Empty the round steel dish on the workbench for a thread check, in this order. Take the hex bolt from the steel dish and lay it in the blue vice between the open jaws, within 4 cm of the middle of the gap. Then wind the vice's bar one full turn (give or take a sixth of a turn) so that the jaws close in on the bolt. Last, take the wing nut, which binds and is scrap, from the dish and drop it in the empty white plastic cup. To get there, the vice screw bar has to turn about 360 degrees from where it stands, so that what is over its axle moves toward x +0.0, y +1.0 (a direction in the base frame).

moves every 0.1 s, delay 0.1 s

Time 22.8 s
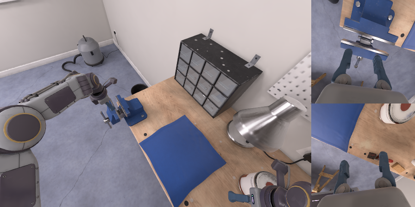C556 R566608243500600500596500474072e594540194 L446632339513598512557502418050e433555273

L471497479516494481460
L470498478516494481500
L470500478516494481500
L471505479516494481500
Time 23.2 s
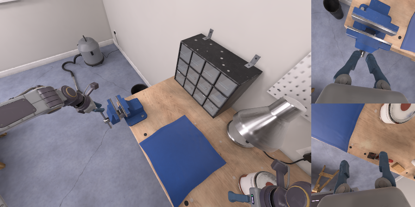C556 R566608243500600500596500474072e594540194 L435631332533589532564505423010e412551262

L473511481516494481500
L480521485516494480500
L487528489516494481500e463541478
L494534495516494481500e474544491
